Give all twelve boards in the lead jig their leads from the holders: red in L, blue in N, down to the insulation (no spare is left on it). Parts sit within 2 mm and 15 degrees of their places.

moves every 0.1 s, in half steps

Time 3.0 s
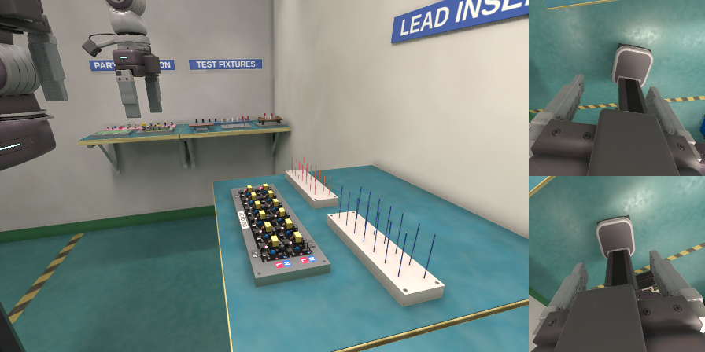C521 R422509332499600500494500400094e367417310 L428520401500600499493499400094e375419399

R498498500 L498498500
B503500502
B511501506
B521502511
B531503517
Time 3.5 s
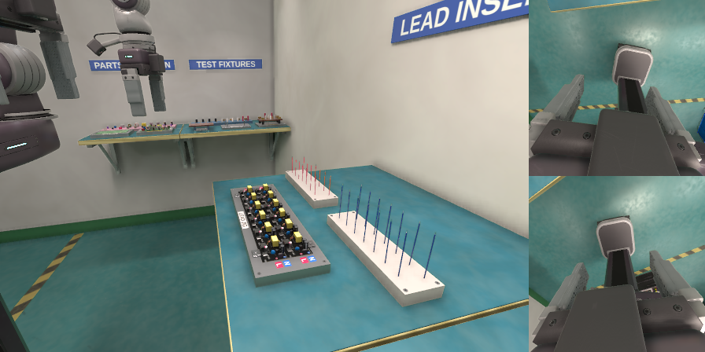C521 R427509334500600500497500400094e373417311 L431520403500600499496499400094e379419400

B541503522
B549504526
R506502499 B554505529
B558506531
B562506534
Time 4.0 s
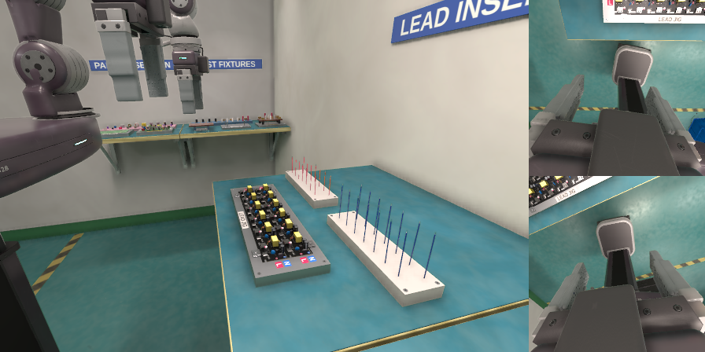C521 R459509346499600500508500400094e404417316 L456520415500600499506499400094e401419405

B561506534
B561506533
B558506531
B553505528
B545504524
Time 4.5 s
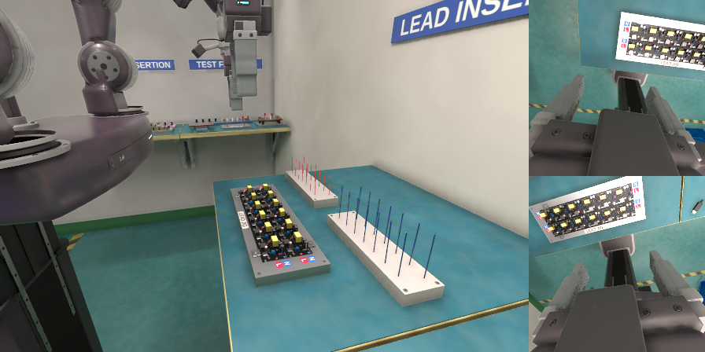C521 R491510363499600499519500402094e440417327 L480520431499600499518499402094e427419415

B536503520
B528502515
B517501509
B507500504
hold
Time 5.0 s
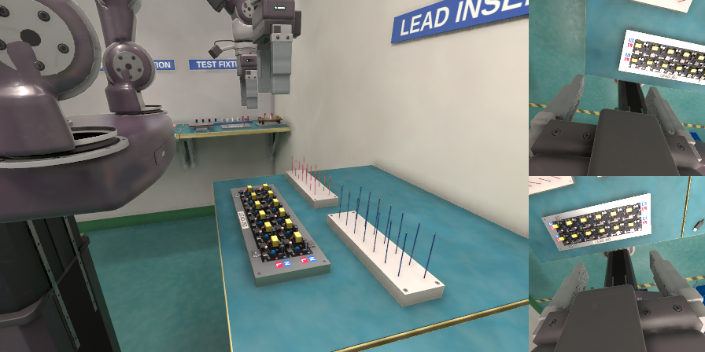C521 R501510369499600499523500403094e454417332 L486520437500600499522499402094e436418419

hold
hold
hold
hold
R518514500500496500480 L514512507500504500480
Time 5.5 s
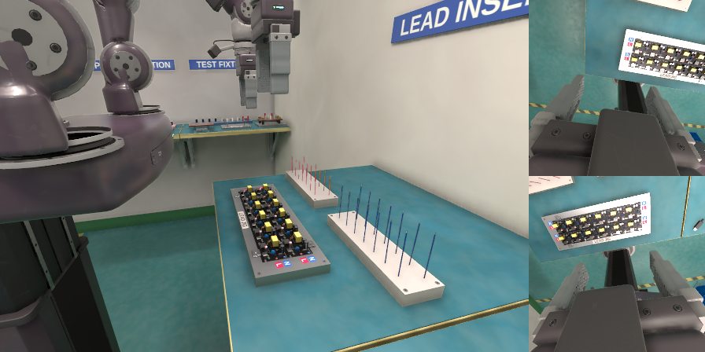C521 R501510369499600500524500403094e454417332 L486521437500600499522499402091e436419419

R533528501500490500460 L526524515500510500460
R553544502500482500461 L543538526500518500477
R569556506501474498472 L558550536500524500479
R581564508501468498500 L564558542501530498500
R584568507501466498479 L568560544501534498479
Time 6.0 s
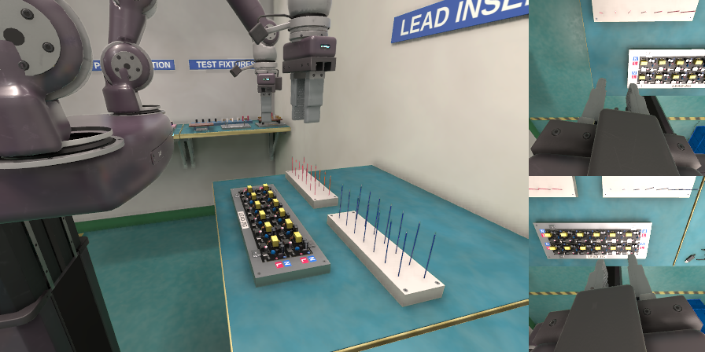C521 R518524370499600500545500410018e470424340 L501533446499600499500499400018e453426427

R583568504501464498500 L568560542503534499500
R581566504501464498500 L565558540503534499500
R575562503500468496500 L561554538501532498500
R568558503500472496500 L556550535501528498500
R555544503502478496500 L542540528502520496500
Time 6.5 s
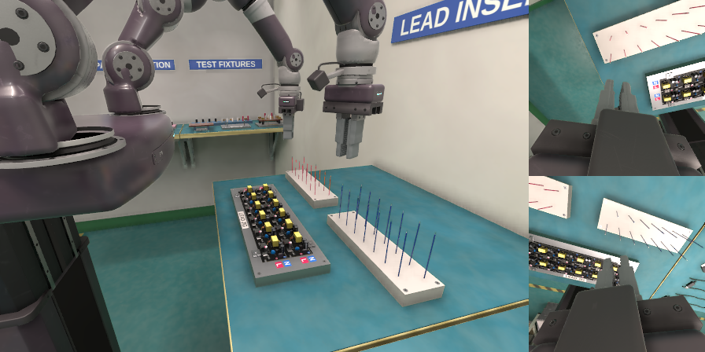C521 R539542372499600499569500427012e490439346 L518549457499600499472499404012e471443436

R539530502501486498500 L530526520502514496500
R518514500 L513510509
R503502499501498498500 L502500501
hold
hold
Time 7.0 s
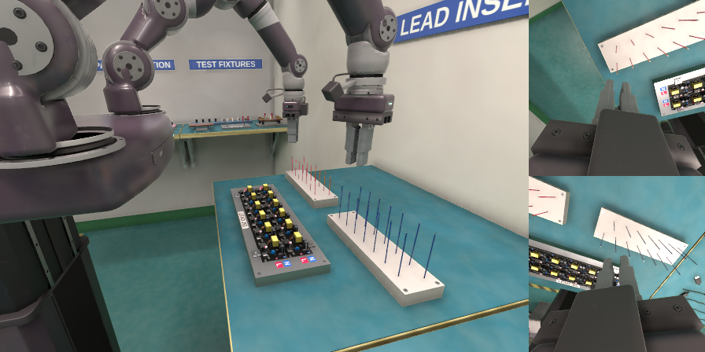C521 R543545373499600500572500431012e495444347 L521551459500600500468500405012e475447438

hold
hold
L499498497
hold
hold
hold
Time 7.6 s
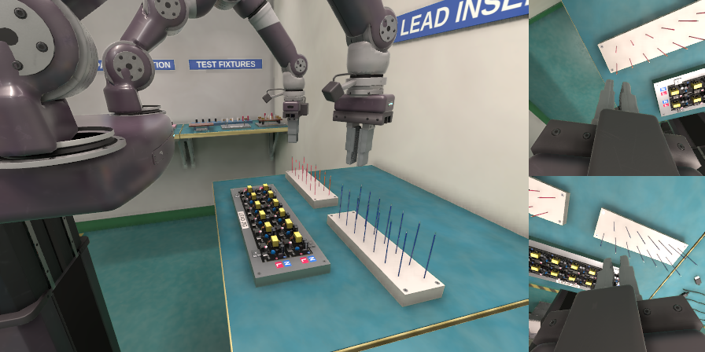C521 R543545373499600500572500430012e495444348 L521551458500600500468500405012e475447438

hold
hold
L499512497
L497526496
L496534498
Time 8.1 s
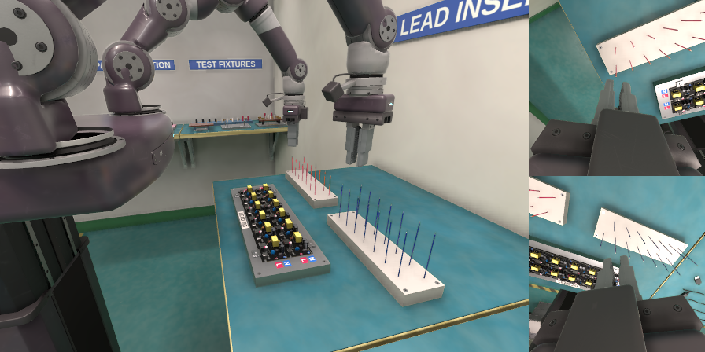C521 R543545373499600500572500430012e495444348 L521555458500600500468500405012e476449438

L498534499
L499528497
L499520497
hold
hold
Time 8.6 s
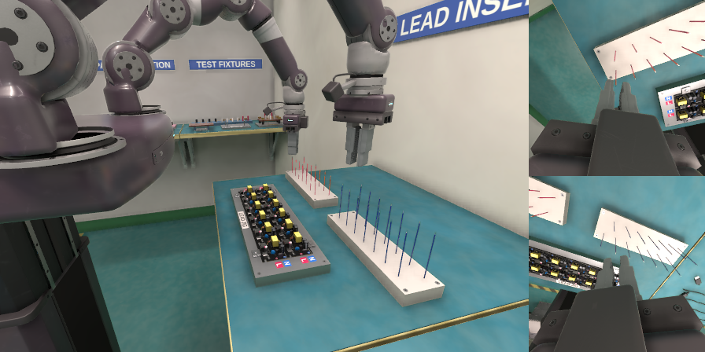C521 R543545373499600500572500430012e495444348 L521561458500600500468500405012e478453439

hold
L498498499
hold
hold
L496498498
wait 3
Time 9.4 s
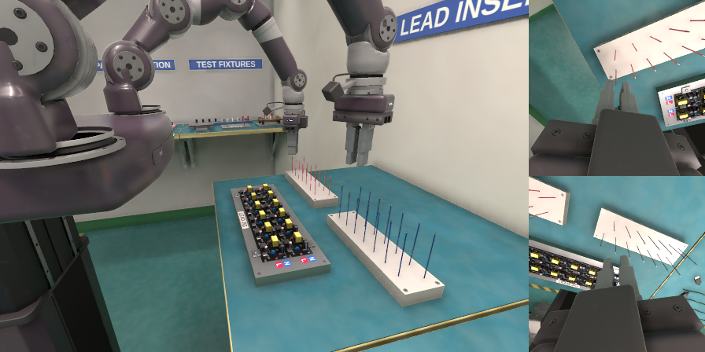C521 R543545373499600500572500430012e495444348 L521561458500600500468500405012e478453439

L498508499
L498518499
L498522499
L499524497
L499522497
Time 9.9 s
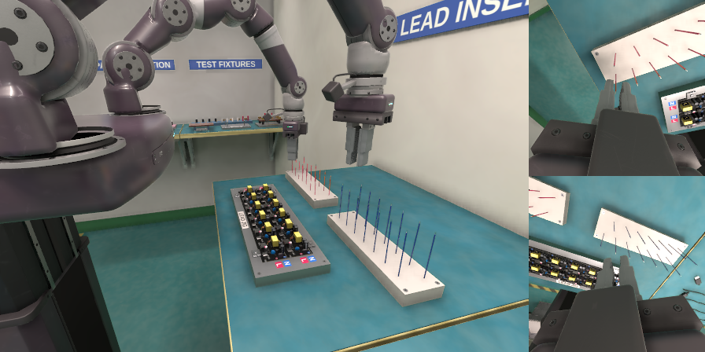C521 R543545373499600500572500430012e495444348 L521567458500600500468500405012e480456440

L498514499
L496506498
hold
hold
L498498499
L498498499500502500488
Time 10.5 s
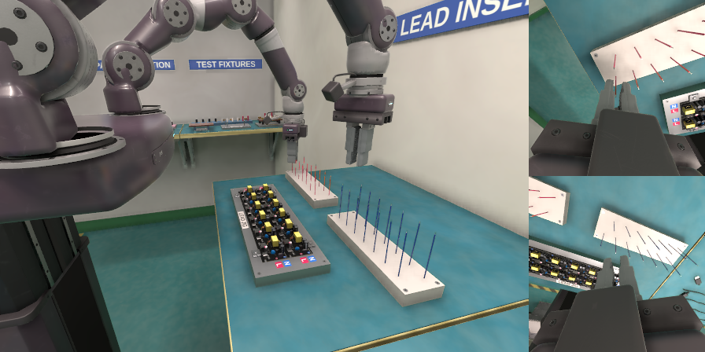C521 R543545373499600500572500430012e495444348 L521569459500600500468500405012e480458440

hold
hold
hold
R497500496 L497496496
R497506496 L497478496
R498512499 L497456496
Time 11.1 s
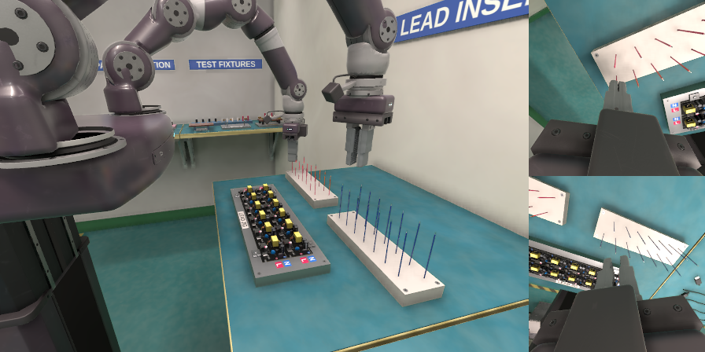C521 R543546373499600500572500430012e495444348 L521567459500600500467500406000e480457440

R496520500 L496432491
R494526499 L489418483
R496526500 L475432465
R496526500 L461460444
R496522500 L450484427
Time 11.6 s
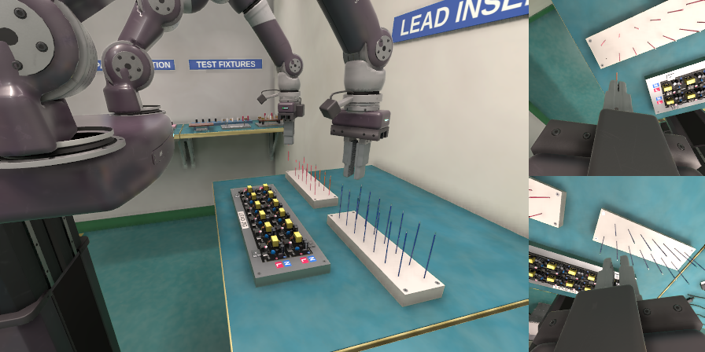C521 R542553373499600500572500430012e497448349 L516551451500600500467500406000e472443434

R498516499 L443500419
R498514499 L440504415
R496510500 L439504413
R496504500 L437504412
R498500499 L436506413
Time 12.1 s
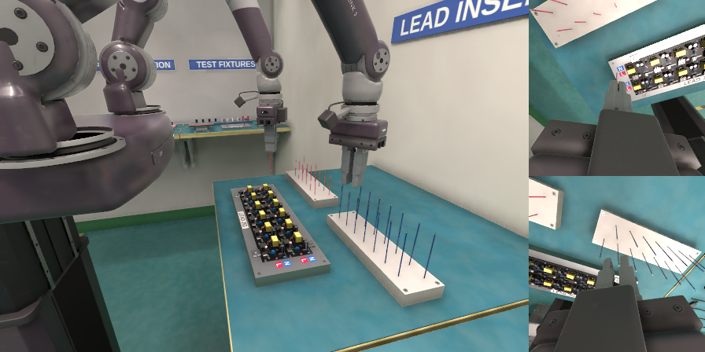C521 R542556373499600500572500430012e498450350 L500552429500600501467501406000e465435421

L439506417
L445508423
L459516441
L473522461
L484522478
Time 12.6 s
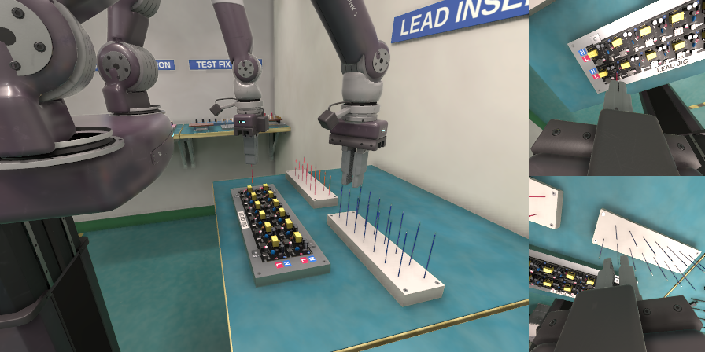C521 R542556373499600500572500430012e498451350 L488556411500600501467501406000e462434412

L491518491
L496510498
hold
hold
hold
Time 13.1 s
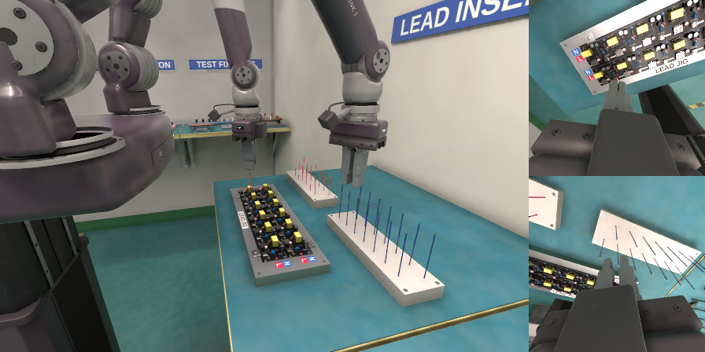C521 R542556373499600500572500430012e498450350 L487558410500600500467500406000e464436411

hold
hold
R496496498
hold
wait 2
L496504500
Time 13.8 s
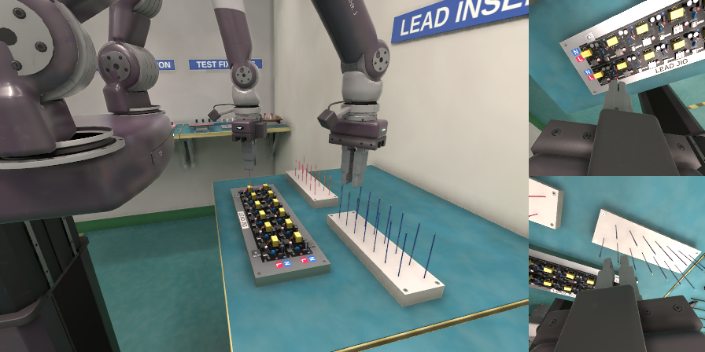C521 R542556373499600500572500430012e498450350 L487558410500600500467500406000e464436411

L493510501
L493514501
L496516500
L498514499
L498510499
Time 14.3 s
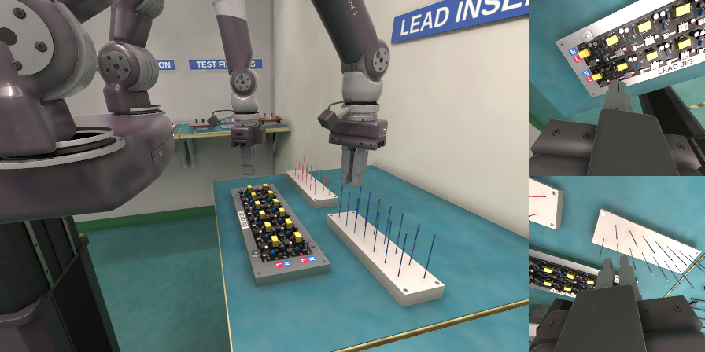C521 R542556373499600500572500430012e498450350 L486562411499600500467500406000e467439411

L498506499
hold
hold
hold
R496508498 L500504500
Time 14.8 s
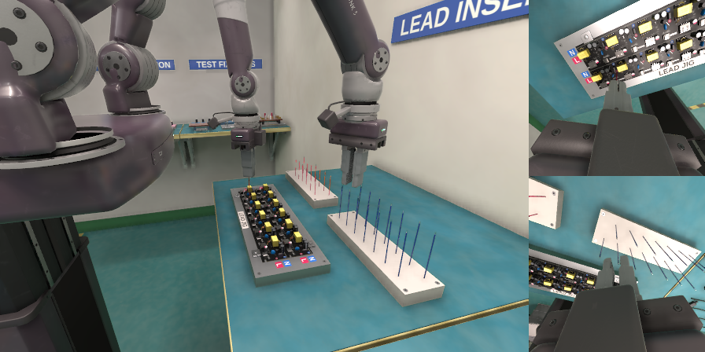C521 R542556373500600500572500430012e498450350 L486563411500600500467500406000e467439411

R496518495 L502510501
R497524496 L500508500
R498526499 L496504498
R498522499
R498514499
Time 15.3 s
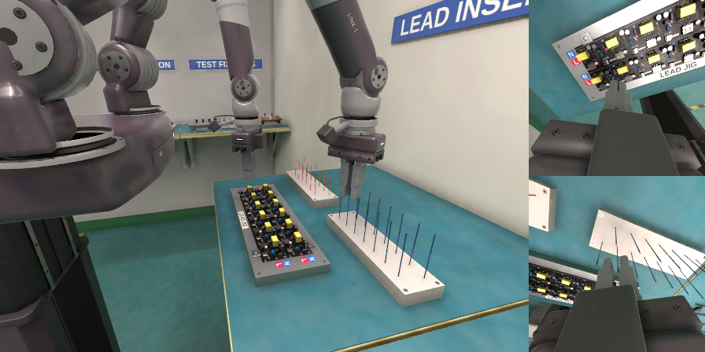C521 R542563373499600500572500430012e500454351 L486565411500600500467500406000e469441411

R498506499
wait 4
L498500499
hold
hold
R498500499500500500488 L498502499500500500512
hold
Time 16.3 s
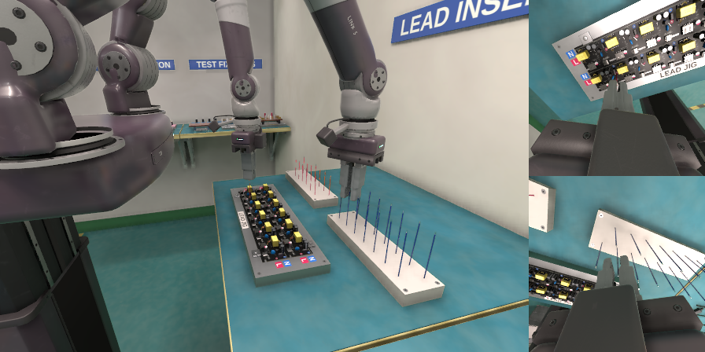C521 R542564373499600500572500430012e500455351 L486565411500600500467500406012e469441411

L498500499
hold
hold
hold
R498486499 L498488499
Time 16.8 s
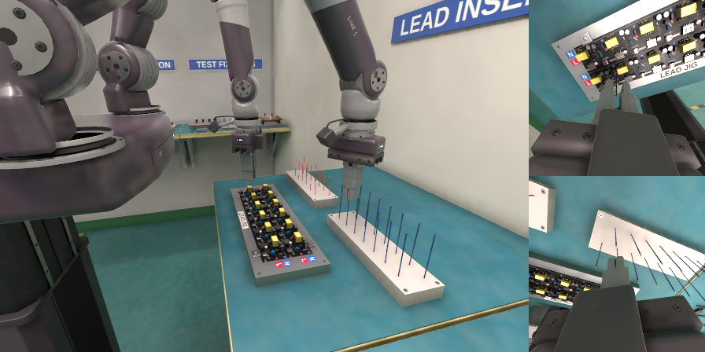C521 R542564373499600500572500430000e500455351 L486566411500600500467500406012e469441411

R498464499 L498468499
R492442503 L499446502
R481426511 L505424507
R464434526 L517430520
R440460546 L534460538
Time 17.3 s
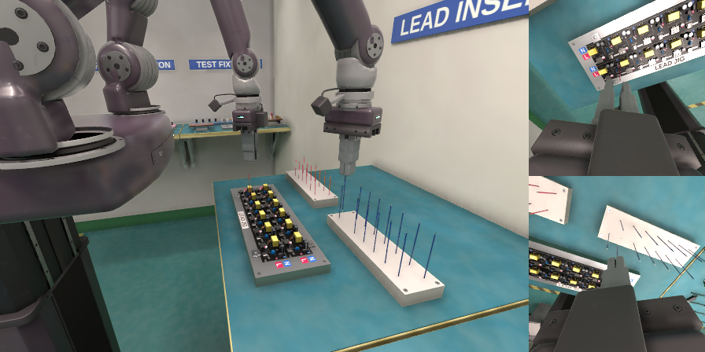C521 R538549376500600500572500431000e493445350 L488551413500600500467500406012e459431413

R425486558 L550490555
R419498566 L564510569
R415502569 L568522573
R412502567 L568524573
R408500565 L566524572
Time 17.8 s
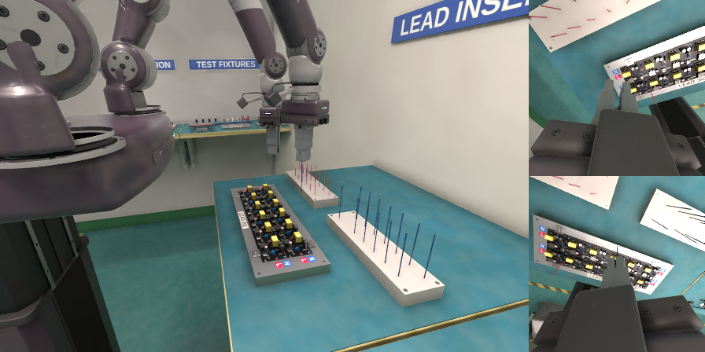C521 R516548393500600499572500430000e481440359 L505553430499600499467499406012e468438423

R408500565 L566524572
R413502565 L566524572
R415502564 L569524571
R428508553 L563522566
R447518538 L552518556
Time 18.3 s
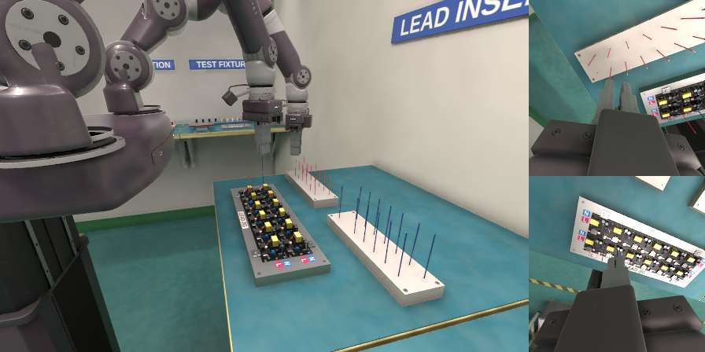C521 R494549410500600499572499430000e469440369 L524560450499600499467499406012e479452434

R467522521 L542514542
R484520510 L529510526
R493514501 L515506514
R497506496 L504500505
L500498500
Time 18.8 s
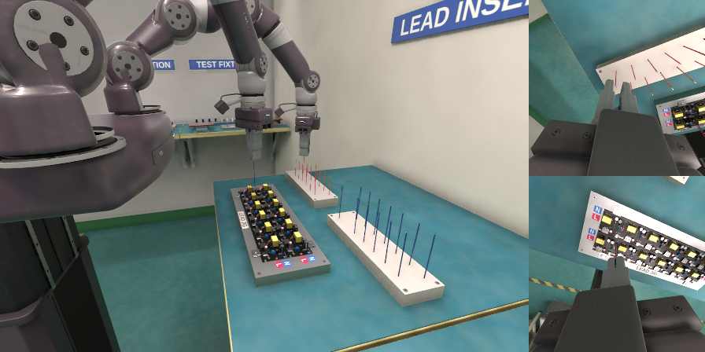C521 R490553413500600499572500431000e468443373 L531562457499600500467499406012e483459438

hold
hold
R497504496
R496510494
R496516494
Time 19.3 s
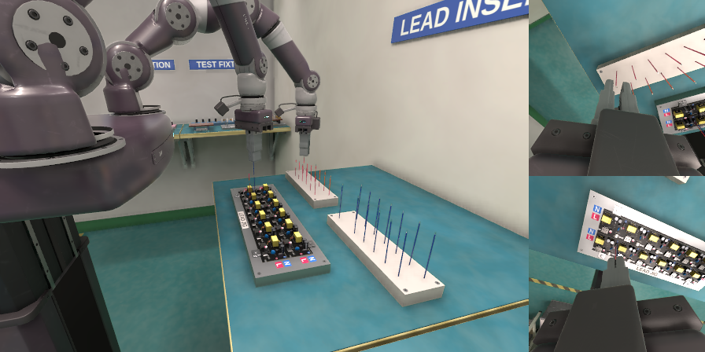C521 R489555413500600500572500430000e468444373 L531562457500600500467500406012e483459438

R497516496
R499512497
R499510497
hold
hold
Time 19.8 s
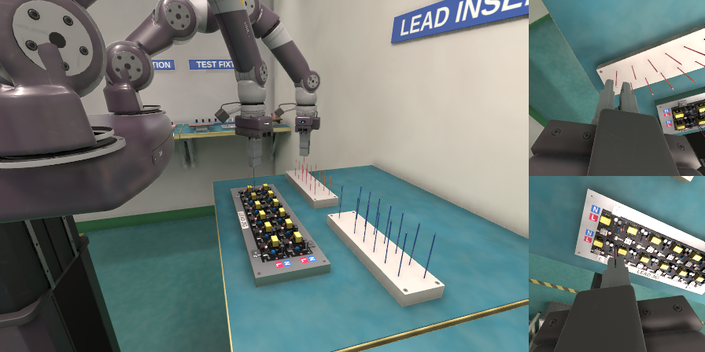C521 R489558413500600500572500430000e469446374 L531562457500600500467500406012e483459438

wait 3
R497498496
hold
hold
R500506496 L499512497
R502512496 L498524499
R501508498 L498528499
